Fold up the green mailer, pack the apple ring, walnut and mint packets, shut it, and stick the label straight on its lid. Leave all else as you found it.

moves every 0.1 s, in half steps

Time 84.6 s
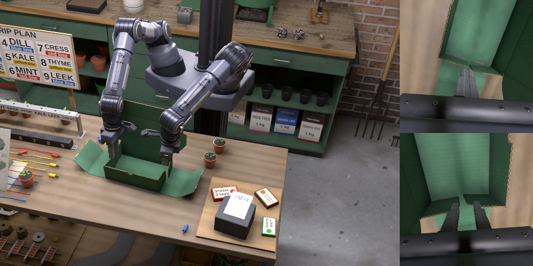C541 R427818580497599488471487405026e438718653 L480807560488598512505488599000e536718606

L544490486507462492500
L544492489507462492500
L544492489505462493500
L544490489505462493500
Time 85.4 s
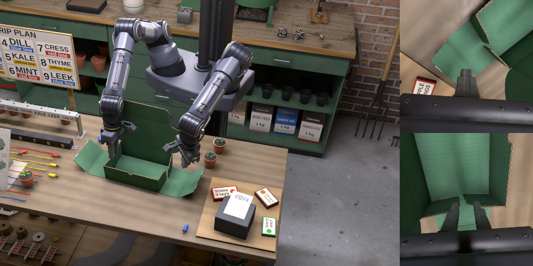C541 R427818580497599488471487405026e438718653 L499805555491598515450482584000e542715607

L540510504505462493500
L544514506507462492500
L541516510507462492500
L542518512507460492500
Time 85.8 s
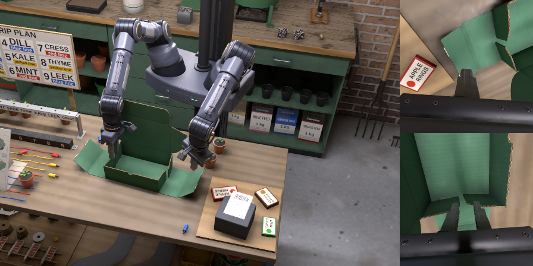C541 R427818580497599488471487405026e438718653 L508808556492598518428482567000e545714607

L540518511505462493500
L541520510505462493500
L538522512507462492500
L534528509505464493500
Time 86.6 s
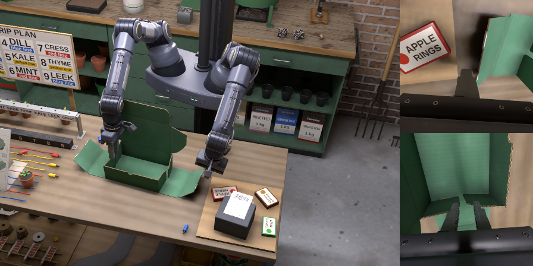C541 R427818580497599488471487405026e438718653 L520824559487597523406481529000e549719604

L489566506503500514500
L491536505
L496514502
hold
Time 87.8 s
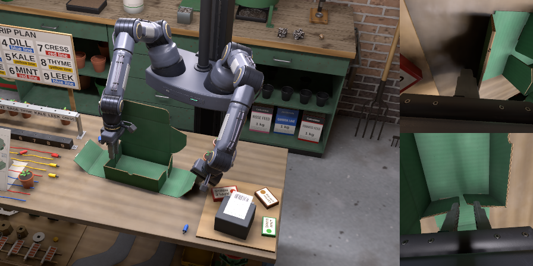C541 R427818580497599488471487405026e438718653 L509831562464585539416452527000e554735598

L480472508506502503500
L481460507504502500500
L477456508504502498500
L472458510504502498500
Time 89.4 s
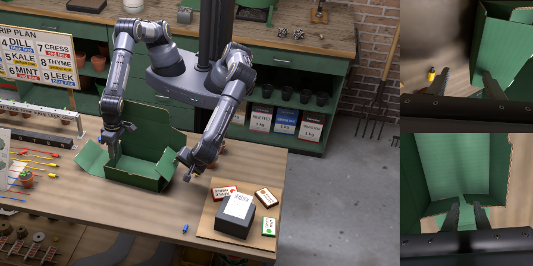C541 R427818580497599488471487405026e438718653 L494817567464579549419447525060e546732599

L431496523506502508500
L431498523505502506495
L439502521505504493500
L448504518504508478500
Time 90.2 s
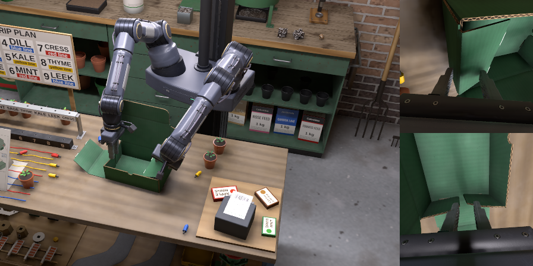C541 R427818580497599488471487405026e438718653 L477818572485583554410465528048e525738600

L501522502493502461490
L501526502492502463493
L505534502491500466500
L505540502492500472490
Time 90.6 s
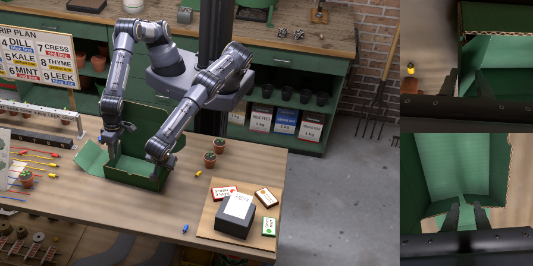C541 R427818580497599488471487405026e438718653 L478823572508586550405492530032e514745603

L510530502495500482468
L512522501
L510514502
R500500500500500500500 L499498503499500498500
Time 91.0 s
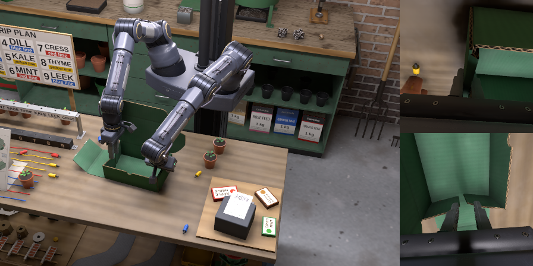C541 R427818580497599488471487405027e438718653 L480826571515586548405500530008e512748604

hold
hold
L504498503
hold
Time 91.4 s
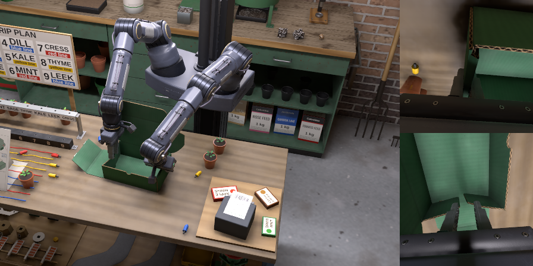C541 R427818580497599488471487405027e439717653 L479826571516586548405501530008e512747604

hold
hold
L503516505500500500507
L505534509498498501500
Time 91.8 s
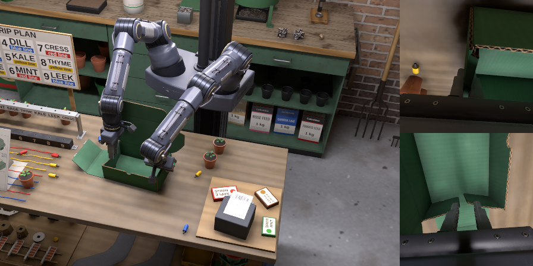C541 R427818580497599488471487405027e439717653 L479826571515586548405500530008e512748604

R499502503 L504544512
L505554513
L505560513500500500507
L505542509
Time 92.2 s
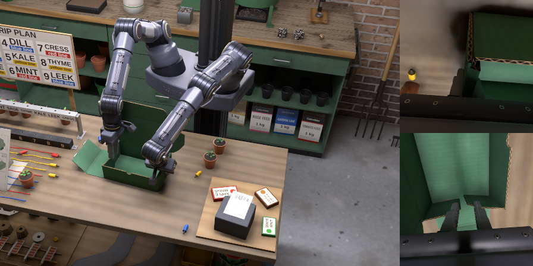C541 R427818580496599488471487405027e439718653 L479830571514588545405500530009e512747604

L506534512
hold
hold
hold
L508532516
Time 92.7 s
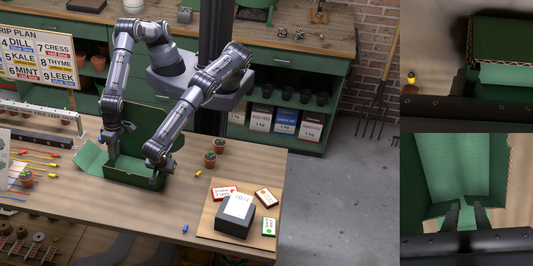C541 R427818580497599488471487405027e439718653 L479831571514589543405500530009e512746604

L507536519
hold
L508534520
hold
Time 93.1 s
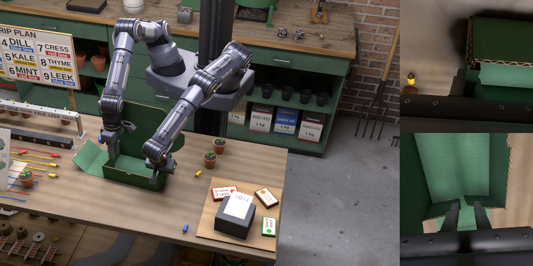C541 R427818580497599488471487405027e438718653 L479831571513590541405501530009e512745604

hold
R497474499 L506518512508500498490
R494450501500502500473 L505504504502500499500
R490444503501510497500 L504502503502500499500
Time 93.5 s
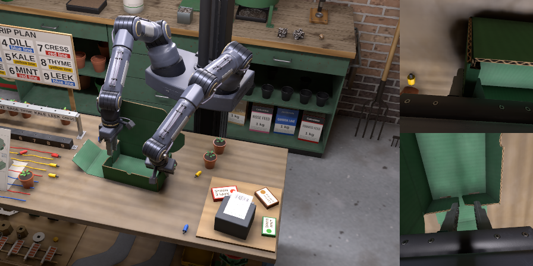C541 R426812580497599488470488406027e438716655 L479831570513591540405500530009e513743604

R488460511506518495500
R486476512510528493500
R486486512511532492500 L505502506
R486492512512536489500 L517502511
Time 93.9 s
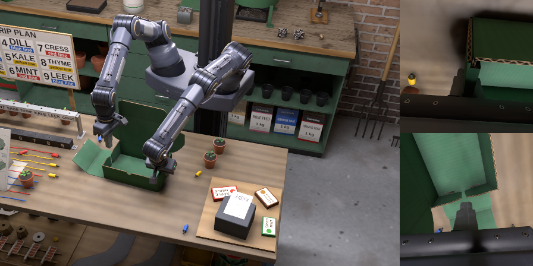C541 R423807582501600495451496413000e437715655 L479831570513591540405500530009e513743604

R484492513512536489500 L529502517502502499500
R483492515511536490500 L535502520
R483494515511536492500 L536502522
R483494515513536491500 L535502520
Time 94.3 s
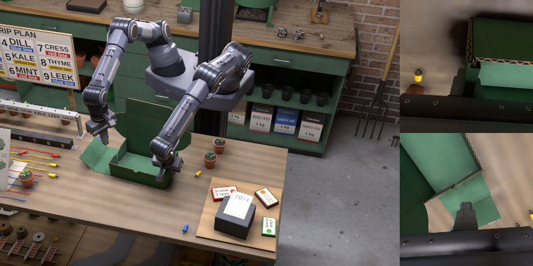C541 R419806585507600503430507429000e434718654 L486831574513591540405500531009e517736604

R485496515512536489500 L535502520504502498500
R483494515511536490500 L535502520
R483494515511536490500 L536502522
R483494515511534492500 L535502520502502499500
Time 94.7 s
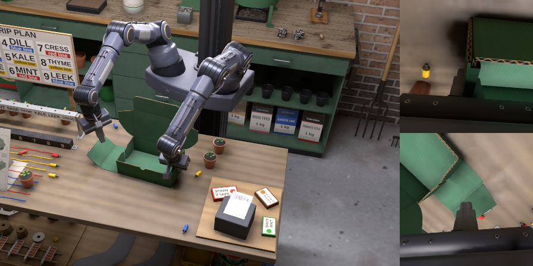C541 R416805587516598508415518450000e431721654 L493831577514591540405500532009e521731604

R483496515513536491500 L537502519
R485496515512534489500 L534502518504502498500
R488496515511534490500 L535502520
R489496517511534490500 L535502520503502496500
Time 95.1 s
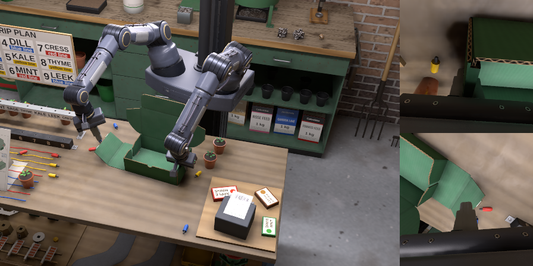C541 R413804590525596511407527474000e427725654 L499831580514591539406500534009e525726605

R490498519511536492500 L537502519
R490502523512536494500 L537502519
R492504533511536499500 L534502518504502498500
R500514552510534506500 L524502515
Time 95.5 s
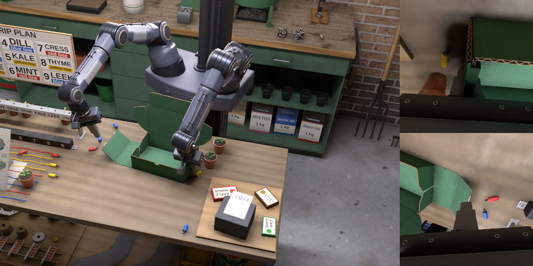C541 R410805595531594511405531501000e424724656 L506831583515591539406500535009e529722605

R507524571509534513500e521434527
R516532582509534518500
R518534583509532518500
R518544574507528514500
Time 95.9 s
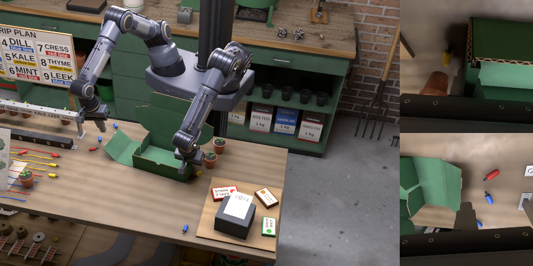C541 R413812611523597511405519525000e429711662 L506831583515591539406500535009e529722605

R516554557505524509500
R515570533502514499500
R513580516498506492500
R511578503495500487500
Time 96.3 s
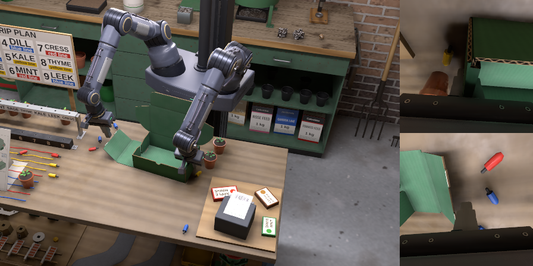C541 R416827617525596510408520534000e428712661 L506831583515591539406500535009e529722605

R511562499495500487500
R508538498
R504512500
hold
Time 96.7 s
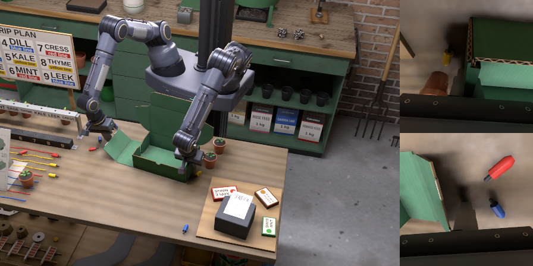C541 R417834617530595508409525533000e424719659 L506831583515591539406500535009e529722606

hold
hold
hold
R512496501500498491500
R524494499500498482500
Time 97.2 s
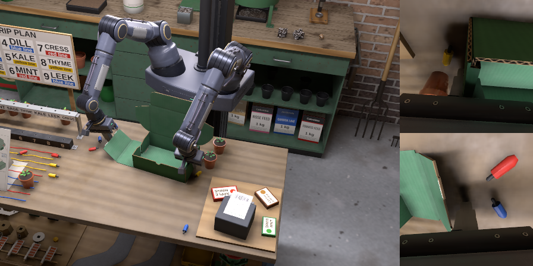C541 R419833617533594508410529532000e423719659 L506831583515591539406500535009e529722606

R536492495500498475500
R542492489499498471500
R540492486499496471500
R535490489500496473500
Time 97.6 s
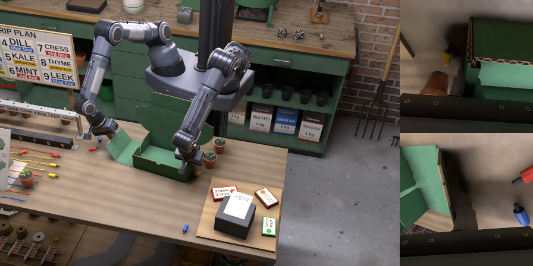C541 R426832614550586509416546530000e418723659 L506831583515591539406500535009e529722606

R528480492502496483500
R521472496
R521462493504498498500
R523458492504498498500e522482495
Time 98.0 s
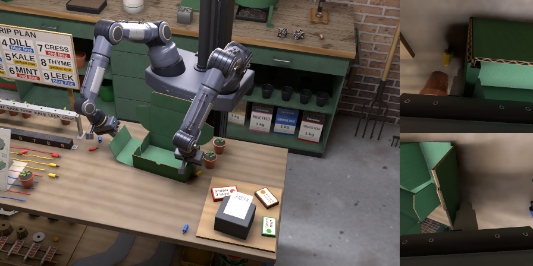C541 R431826613555583512419550530000e418723659 L506831583515591539406500535009e529722605

R528456490504496498500
R533460490504498498520
R533470490504498498500
R531476491504498498540
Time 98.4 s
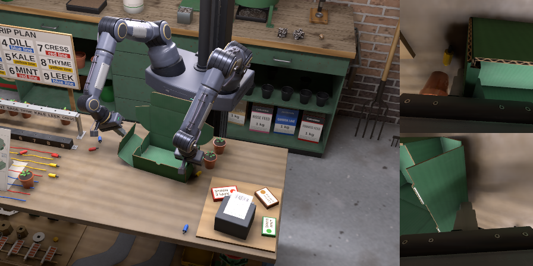C541 R436819611555582515419550530000e423719659 L506831583515591539406501535009e529722605

R529486491503496496540
R528492492502498495540
R518498495503498496540
R508500498502500499526
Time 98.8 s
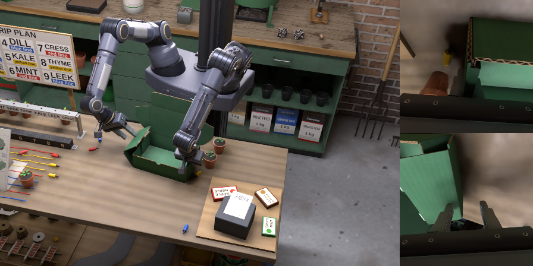C541 R440817609557580517419551529055e425720657 L506831583515591539406501535009e529722605

R503500501500500500500
hold
hold
hold
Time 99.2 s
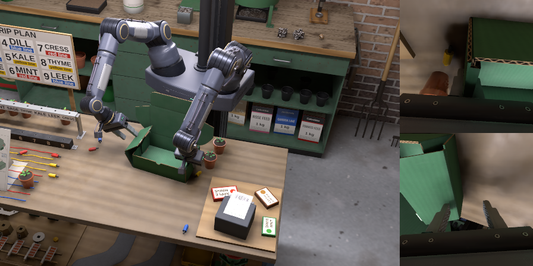C541 R441817609557580517419552529059e425720657 L506831583515591539406501535009e529722605

R528498492500500496505
R553496484500498491500
R568496478501498488500
R565498477502498490491
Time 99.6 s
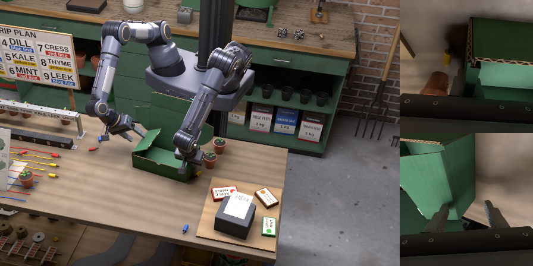C541 R450816606562576518423556529064e426722656 L507831583515591538406501535009e529721606

R561502479508496503500
R554506483516492514500
R533510490520492526500
R512514498521496532500
